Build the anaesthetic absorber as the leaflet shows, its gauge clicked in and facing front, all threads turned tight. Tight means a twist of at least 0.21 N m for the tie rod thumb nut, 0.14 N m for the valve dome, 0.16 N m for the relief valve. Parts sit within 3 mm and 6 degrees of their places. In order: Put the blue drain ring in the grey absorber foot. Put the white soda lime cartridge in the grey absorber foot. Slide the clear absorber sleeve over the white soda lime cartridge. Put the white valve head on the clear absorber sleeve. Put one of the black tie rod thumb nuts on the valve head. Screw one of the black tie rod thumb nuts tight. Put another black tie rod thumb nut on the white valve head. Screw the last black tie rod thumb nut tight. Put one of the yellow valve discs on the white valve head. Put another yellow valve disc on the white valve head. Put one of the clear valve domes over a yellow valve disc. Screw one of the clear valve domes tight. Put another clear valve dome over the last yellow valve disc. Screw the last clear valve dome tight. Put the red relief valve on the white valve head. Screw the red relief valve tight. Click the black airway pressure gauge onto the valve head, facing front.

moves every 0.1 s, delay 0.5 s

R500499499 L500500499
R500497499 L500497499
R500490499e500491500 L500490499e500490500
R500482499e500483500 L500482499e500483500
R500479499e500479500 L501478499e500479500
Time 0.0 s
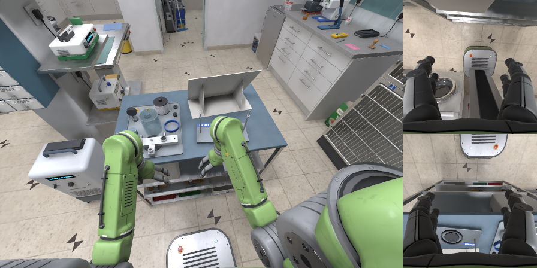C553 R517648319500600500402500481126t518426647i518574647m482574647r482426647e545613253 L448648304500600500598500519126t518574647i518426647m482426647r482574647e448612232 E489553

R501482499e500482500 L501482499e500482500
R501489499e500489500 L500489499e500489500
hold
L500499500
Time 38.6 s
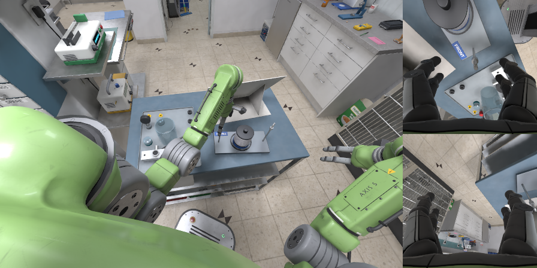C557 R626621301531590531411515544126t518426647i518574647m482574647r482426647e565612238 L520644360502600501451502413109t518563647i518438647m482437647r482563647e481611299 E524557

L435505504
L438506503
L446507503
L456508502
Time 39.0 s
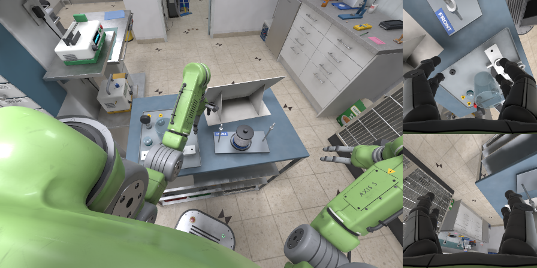C557 R626621301531590531411515544126t518426647i518574647m482574647r482426647e565612238 L493644362502600501451501413109t518563647i518438647m482437647r482563647e469610294 E524557

L469509501
L480508500500500501500
L491505500
L497502499
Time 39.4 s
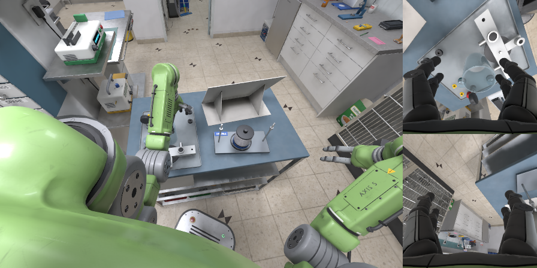C557 R626621301531590531411515544126t518426647i518574647m482574647r482426647e565612238 L466646364501600500451501413109t518563647i518438647m482437647r482563647e461611292 E524557

hold
hold
Le500480496
hold
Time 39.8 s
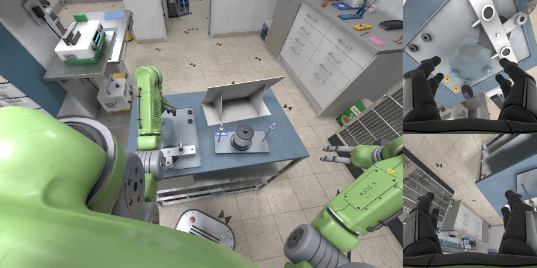C557 R626621301531590531411515544126t518426647i518574647m482574647r482426647e565612238 L452650365501600500451501413109t518563647i518438647m482437647r482563647e457613293 E524557

hold
L501499499
hold
hold
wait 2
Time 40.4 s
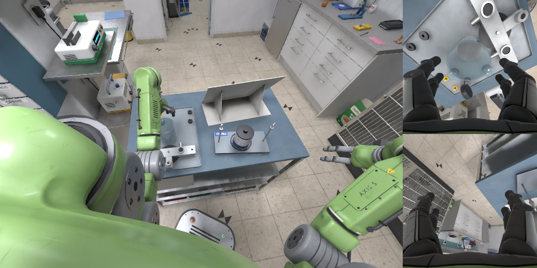C557 R626621301531590531411515544126t518426647i518574647m482574647r482426647e565612238 L451650365500600500451500413109t518563647i518438647m482437647r482563647e457613293 E524557

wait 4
L500508499
L500515500e501507500
L500517500e501506498
L500514499e501505497
L500512499500500501500e501507498
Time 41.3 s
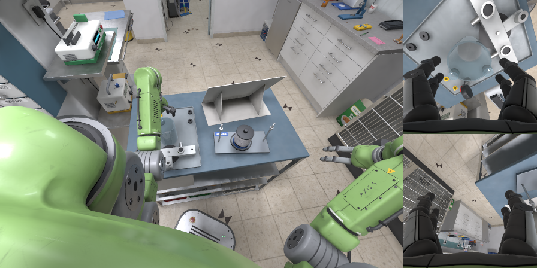C557 R626621301531590531411515544126t518426647i518574647m482574647r482426647e565612238 L452650365500600500451500413109t518563647i518438647m482437647r482563647e457613293 E524557

Re501500501 L500509499e500507500
L500506499
L499504499
hold
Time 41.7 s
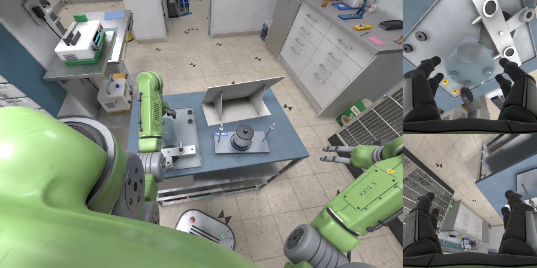C557 R626621301531590531411515544126t518426647i518574647m482574647r482426647e565612238 L452656366500600500451500413109t518563647i518438647m482437647r482563647e457615292 E524557

hold
hold
Lt500493500i500505500m500504500r500495500
Lt500488500i500510500m500510500r500489500
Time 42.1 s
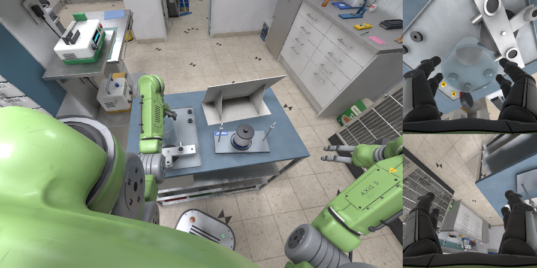C557 R626620301531590531411515544126t518426647i518574647m482574647r482426647e565612238 L452659366500600500452499413109t518563647i518438647m482437647r482563647e457617292 E524557

Li500511500m500511500r500489500
Lt500502500i500501500m500501500r500498500
Lt500497501i500509501m500508501r500492501
Lt500488501i500520501m500518501r500482501
Lt500483500i500527500m500526500r500474500
hold
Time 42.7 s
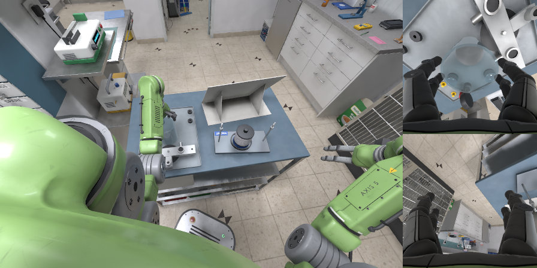C557 R626620301531590531411515544126t518426647i518574647m482574647r482426647e565612238 L452659366500600500452500413099t518557647i518442647m482441647r482558647e457617292 E524557

hold
hold
hold
L500489499
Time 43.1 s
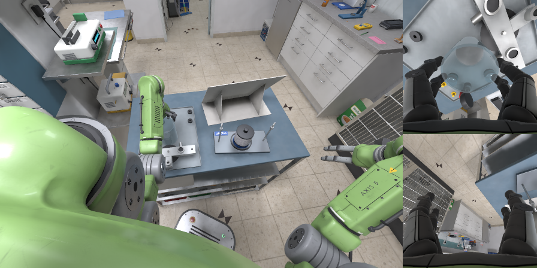C557 R626620301531590531411515544126t518426647i518574647m482574647r482426647e565612238 L452659366500600500452500413093t518554647i518446647m482446647r482553647e457617292 E524557

L501478499501500500500
L508474500502500500500
L517476500503500500500e505486500
Re499499499 L531476502505500499500e508485496
L544475504508500499500e512492495
L554477504511500498500e513501494
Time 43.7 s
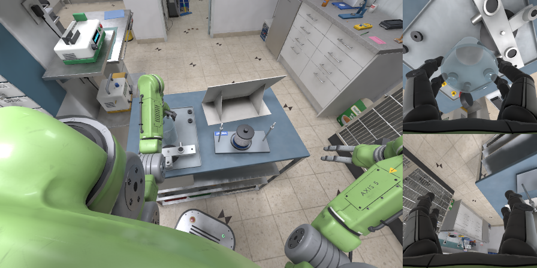C557 R626620301531590531411515544126t518426647i518574647m482574647r482426647e565612238 L452656366500600500451500413091t519553647i518447647m482446648r482553647e457616292 E524557

L558477505512500496500
L559478505511501494500
L560478505510501494500
L560479504507500494500
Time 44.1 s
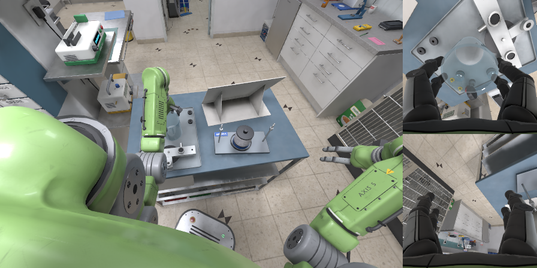C557 R626622301531590531411515544126t518426647i518574647m482574647r482426647e565613238 L461648367500600506452505413091t519554647i518447647m482447648r482553647e459613291 E524557

L560479504504500494500
L560479503499501496500
L561479501495501498500
L561478498492501500500
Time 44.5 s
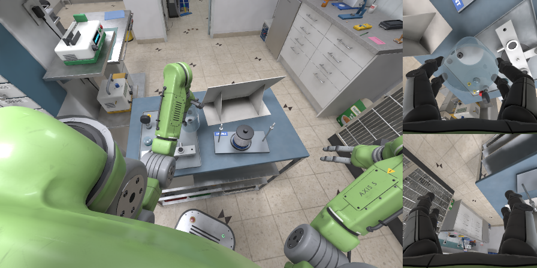C557 R626621301531590531411515544126t518426647i518574647m482574647r482426647e565612238 L486638370505597522452521415091t519554647i518447647m482447648r482553647e465613290 E524557

L560478494489500502500
L558478487489500504500
L555480480489500505500
L548486475491501505500
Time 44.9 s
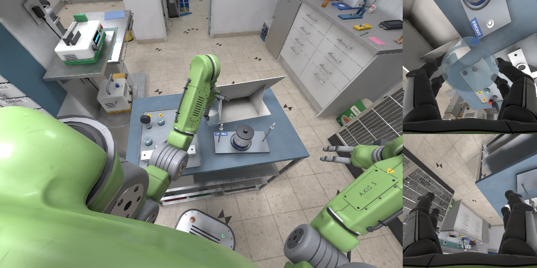C557 R626621301531590531411515544126t518426647i518574647m482574647r482426647e565613238 L511630372510596524453526416091t519554647i518447647m482447648r482553647e474611296 E524557

L541494475494501504500
L529507480496500502500
L519517486498500501500
L509519493499500500500
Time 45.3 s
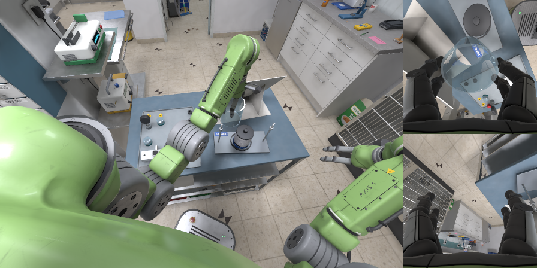C557 R626621301531590531411515544126t518426647i518574647m482574647r482426647e564613238 L536622368506599509452511413091t519554647i518447647m482447648r482553647e489596305 E524557

L502516497
L499508499
hold
hold
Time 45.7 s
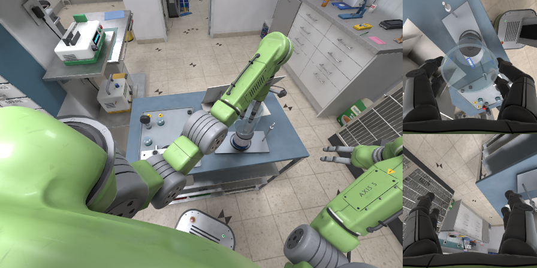C557 R626621301531590531411515544126t518426647i518574647m482574647r482426647e564613238 L552622359500600500452500412091t519554647i518447647m482447648r482553647e501586307 E524557

hold
L498499499
hold
hold
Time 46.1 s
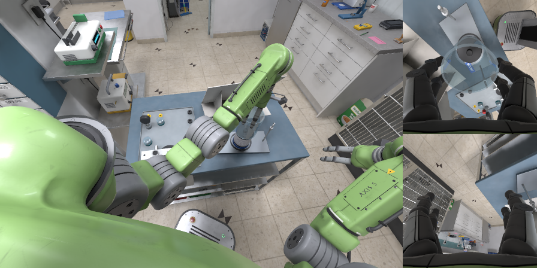C557 R626621301531590531411515544126t518426647i518574647m482574647r482426647e564613238 L554628357499600499452499413091t519554647i518447647m482447648r482553647e503592306 E524557

hold
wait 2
L498509499
L498521499e499513499
L498527499e497514498
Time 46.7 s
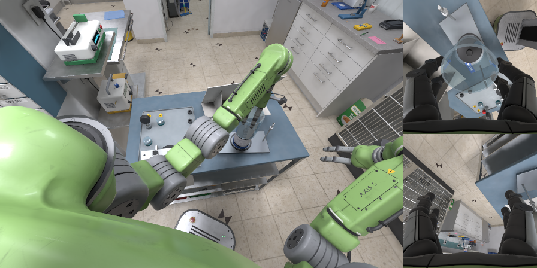C557 R626621301531590531411515544126t518426647i518574647m482574647r482426647e564613238 L554628357500600500451499413091t519554647i518447647m482447648r482553647e503592307 E524557

L498526499500500500500e497512498
L498524499
L498522499
L499517499501500500500
L499514499
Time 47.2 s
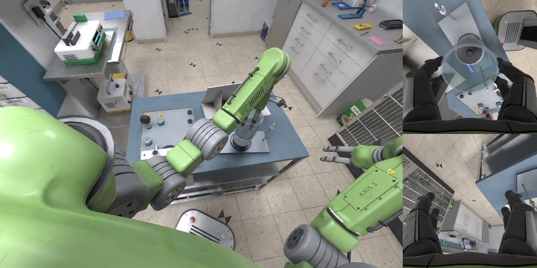C557 R626621301531590531411515544126t518426647i518574647m482574647r482426647e564613238 L554633357499600499452499413091t519554647i518447647m482447648r482553647e502595306 E524557

L499510499
L498507499
L498503499
L498503499
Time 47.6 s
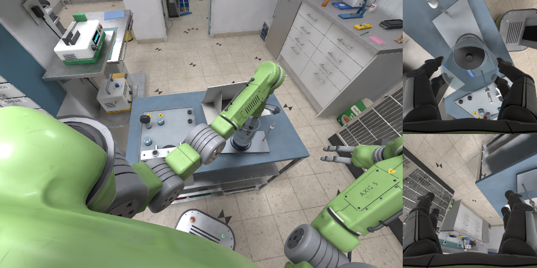C557 R626621301531590531411515544126t518426647i518574647m482574647r482426647e564612238 L554643357499600499452499412091t519554647i518447647m482447648r482553647e501601305 E524557

L499503499
L499502499
L499500500
hold
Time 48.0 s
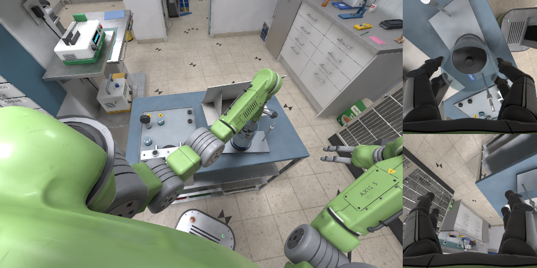C557 R626621301531590531411515544126t518426647i518574647m482574647r482426647e564612238 L554648357499600500452499412091t519554647i518447647m482447648r482553647e501604305 E524557

hold
hold
hold
hold
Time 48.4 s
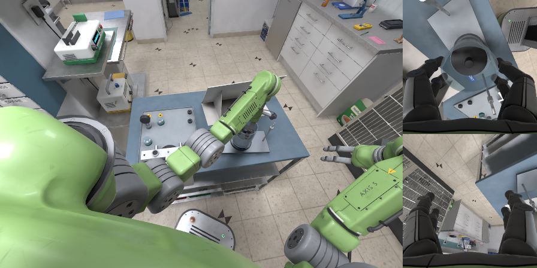C557 R626621301531590531411515544126t518426647i518574647m482574647r482426647e564612238 L554650357499600500452499413091t519554647i518447647m482447648r482553647e501605305 E524557

L498499499
hold
L498499499
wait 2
L498499499
L498501499
L499503499
L499504499
L499503499
L498503499
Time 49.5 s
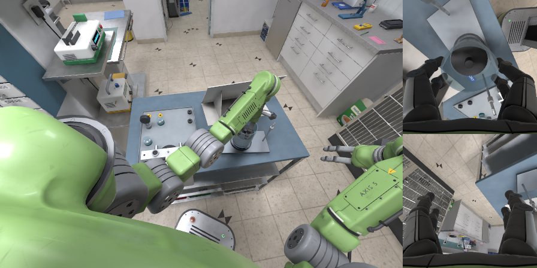C557 R626621301531590531411515544126t518426647i518574647m482574647r482426647e564612238 L554650357499600500452499413091t519554647i518447647m482447648r482553647e501605305 E524557

L499503499i501525499m501523499r501475499
L499504499i501525499m501523499r501475499
L499504499i501525499m501523499r501475499
L498504499i501525499m501523499r501475499
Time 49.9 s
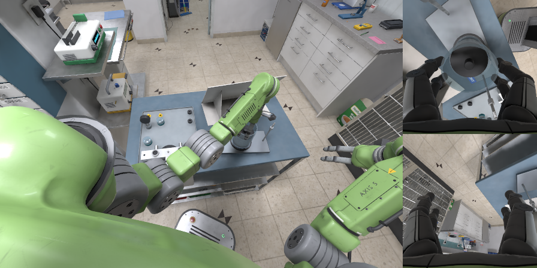C557 R626621301531590531411515544126t518426647i518574647m482574647r482426647e564612238 L554652357499600500452499412091t519554647i518447647m482447648r482553647e501606304 E524557

L498503500i501525499m501523499r501475499
Li501525499m501523499r501475499
L499500499i501525499m501523499r501475499
L499500499t499485500i501525499m501523499r501475499
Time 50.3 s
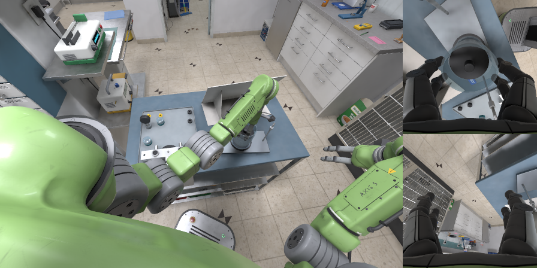C557 R626621301531590531411515544126t518426647i518574647m482574647r482426647e564612238 L554654357499600500452499413091t519554647i518447647m482447648r482553647e500607304 E524557

Li501525499m501523499r501475499
Li501524499m501523499r501475499
Li501524499m501523499r501475499
Li501524499m501523499r501475499
Li501524499m501523499r501475499
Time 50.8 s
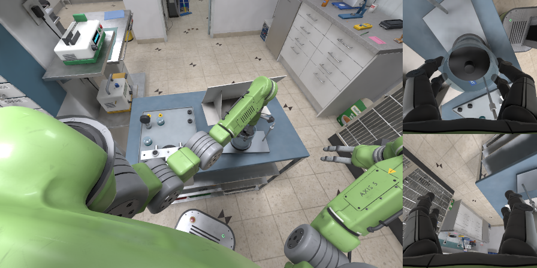C557 R626621301531590531411515544126t518426647i518574647m482574647r482426647e564612238 L554656357499600500452499412091t519554647i518447647m482447648r482553647e500608304 E524557

Li501524499m501523500r501475499
Li501524499m501523500r501475499
Lt500492501i501512501m501512501r501487501
Lt500501500i500500501m500501500r500500501
Li500499500m500499500r500501500
Lt500501500i500499500m500499500r500501500
Lt500502500i500498500m500498500r500502500
Lt500503500i500498500m500498500r500502500
Lt500508500i500492500m500492500r500507500
Lt500506499i500494499
Lm500496499r500505499
Lm500499499
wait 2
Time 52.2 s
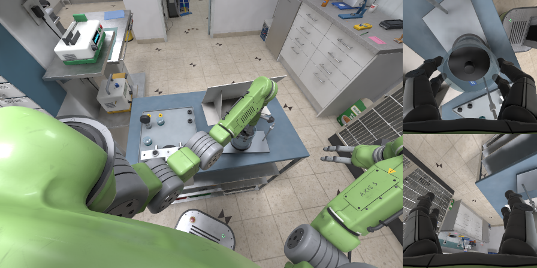C557 R626621301531590531411515544126t518426647i518574647m482574647r482426647e564612238 L554656357499600500452499412098t518557647i518443648m482444648r482556647e500608304 E524557

hold
L498488499
L497477498500501500500t500496500i500503500m500502500r500497500
L495474496500508500500t500490500i500508500m500508500r500492500
L494478495500517500500t500487500i500512500m500512500r500488500
L492481494499528500500i500512500m500512500r500488500
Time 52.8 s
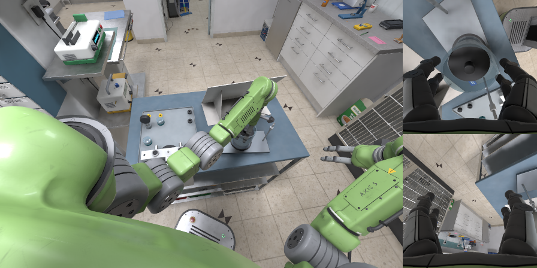C557 R626621301531590531411515544126t518426647i518574647m482574647r482426647e564612238 L554656357499600500452499412110t518563646i518438647m482437647r482562647e500608304 E524557

L491484493499537501500t500495500i500512500m500512500r500488500
L489486492499543500500t500497500i500512500m500512500r500488500
L488489491499546500500t500496500i500512500m500512500r500488500
Re501501501 L487493490499547500500t500493500i500512500m500512500r500488500e489487490
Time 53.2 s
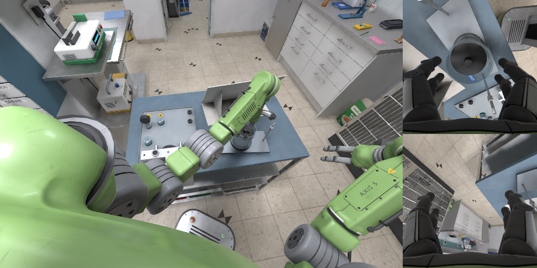C557 R626621301531590531411515544126t518426647i518574647m482574647r482426647e564612238 L553649357499600500448500415103t518559646i518441647m482440647r482560647e500605304 E524557

L488495490500547500500t500491500i500512500m500512500r500488500
L488497490500546500500t500491500i500505500m500505500r500495500
L488500490499546500500t500489500i500505500m500505500r500495500
L488500491499546500500t500499500i500502500r500498500
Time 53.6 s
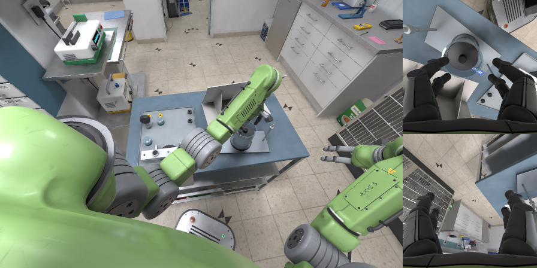C557 R626621301531590531411515544126t518426647i518574647m482574647r482426647e564612238 L550642354499600500413499450078t518549646i518455647m482455647r482545647e498600302 E524557

L489501491499547500500t500496499i500510498m500510498r500490498
L489501491500547500500t500498500i500501500m500502500r500498500e492500492
L489502491500546500500t500495500e493506493
L490502491500546500500t500496501i500497501r500503501e494508494
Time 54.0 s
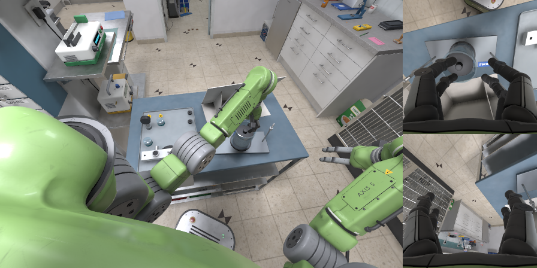C557 R626622301531590531411515544126t518426647i518574647m482574647r482426647e564614238 L545641350500600500401499516056t518540646i518468647m482468647r482532647e493598297 E524557

L490503492500547501500t500498500i500503499m500502499r500498499e494507494
Re499497499 L489504491499547501500t500492499i500513497m500513497r500487497e494508494
L489504491499547500500t500499500i500499500m500499500r500501500e493509494
Re500498500 L490504491499546500500e493509494
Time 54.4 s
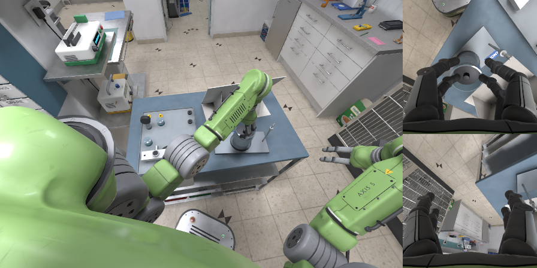C557 R626622301531590531411515544126t518426647i518574647m482574647r482426647e565614238 L541642347500600500433500574044t518534646i518474646m482474646r482526646e488596293 E524557

L490504492500546500500
L490505492500547500500
L489506491500547500500
L489507491499547500500
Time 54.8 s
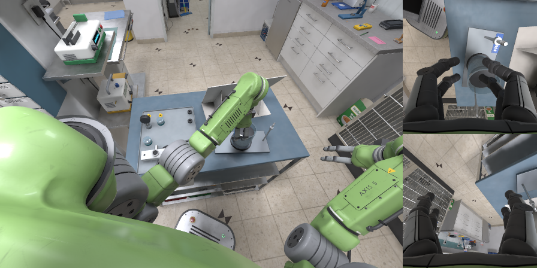C557 R626621301531590531411515544126t518426647i518574647m482574647r482426647e565612238 L537642343499600500494500600038t518529646i518476646m482475646r482524645e485599290 E524557

L490508491499546500500
L490509492500546500500
L490511492500546500500
L491512492500543500500
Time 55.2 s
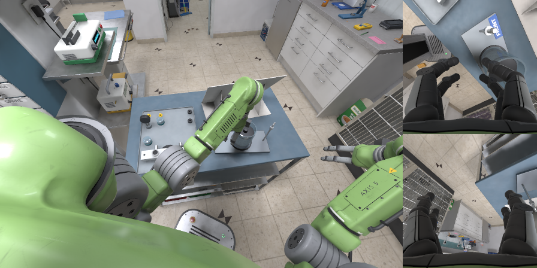C557 R626620301531590531411515544126t518426647i518574647m482574647r482426647e564612238 L533644340499600500558500581042t518529646i518472646m482472646r482528646e481600286 E524557

L492513493499539499500
L494513495500531499500
L496512496500524500500
L497513497500515500500
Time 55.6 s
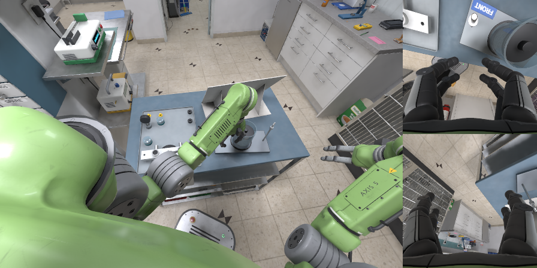C557 R626620301531590531411515544126t518426647i518574647m482574647r482426647e564612238 L529647337499600500596501527042t518529646i518471646m482471646r482528646e477602283 E524557

L498513498500507500500
L498509499
hold
hold
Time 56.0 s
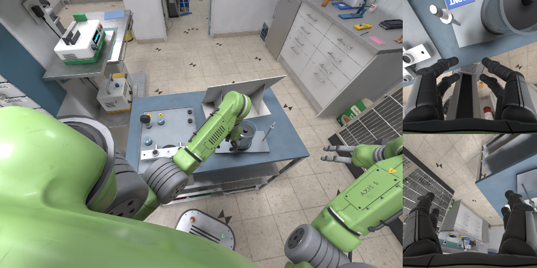C557 R626620301531590531411515544126t518426647i518574647m482574647r482426647e565612238 L526653334500600500596500472042t518529646i518471646m482471646r482528646e474604279 E524557

hold
B500500503
B500500513
B500500528
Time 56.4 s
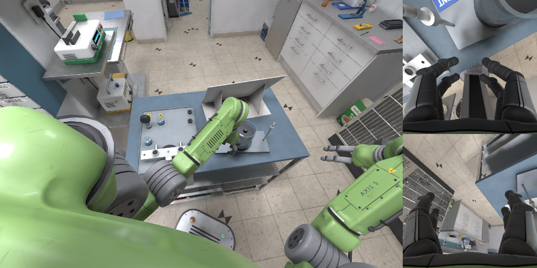C557 R626620301531590531411515544126t518426647i518574647m482574647r482426647e565612238 L526658334500600500591500458042t518529646i518471646m482471646r482528646e473606278 E524557

B499500542
B499501554
B499501564
B499501571
B499500575
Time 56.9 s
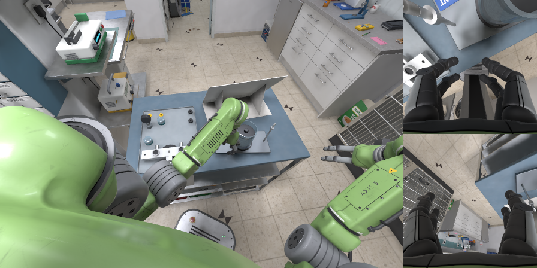C557 R626620301531590531411515544126t518426647i518574647m482574647r482426647e564612239 L525658334500600500591500459042t518529646i518471646m482471646r482528646e473606278 E524557

B499500576
B499500574
B499501569
B499501560
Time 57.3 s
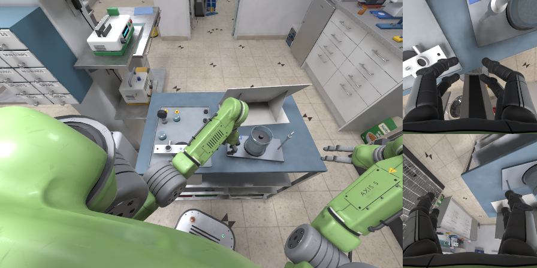C557 R626620301531590531411515544126t518426647i518574647m482574647r482426647e564612238 L525658334500600500591500459042t518529646i518471646m482471646r482528646e473606278 E524557

B499500549
B499500537
B499500523
hold
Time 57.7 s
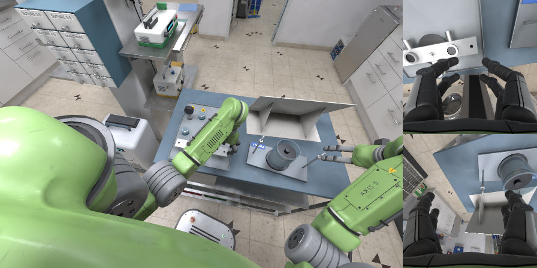C557 R626620301531590531411515544126t518426647i518574647m482574647r482426647e565612238 L526658334500600500591500459042t518529646i518471646m482471646r482528646e473606278 E524557

hold
hold
hold
hold
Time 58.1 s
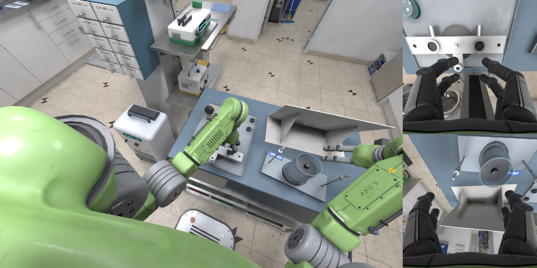C557 R626620301531590531411515544126t518426647i518574647m482574647r482426647e565612238 L526658334500600500591500459042t518529646i518471646m482471646r482528646e473606278 E524557

hold
E495500
E476500
E445500
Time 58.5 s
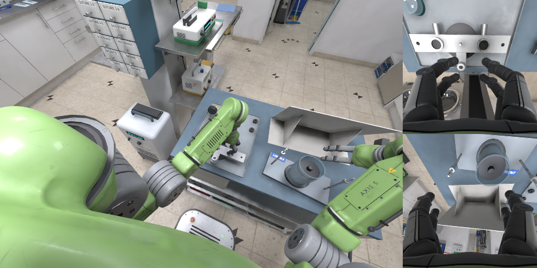C557 R626620301531590531411515544126t518426647i518574647m482574647r482426647e564612239 L526658334500600500591500459042t518529646i518471646m482471646r482528646e473606279 E524557

E413500
E391500
E388500
E404500
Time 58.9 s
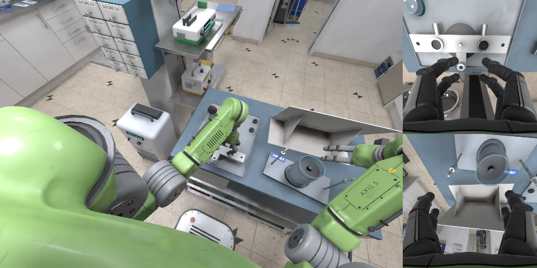C557 R626620301531590531411515543126t518426647i518574647m482574647r482426647e565612238 L525658334500600500591500459042t518529646i518471646m482471646r482528646e473606278 E524557

E437500
hold
hold
hold
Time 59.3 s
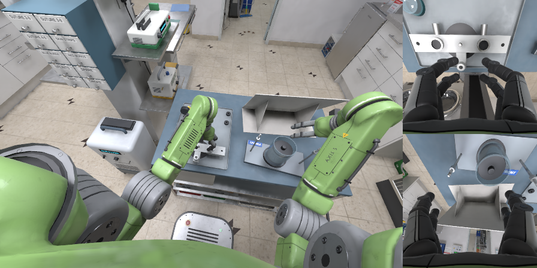C557 R601620335520590539402515516126t518426647i518574647m482574647r482426647e560612257 L495658337500600500599500487042t518529646i518471646m482471646r482528646e461606269 E507557

hold
hold
hold
L494507493
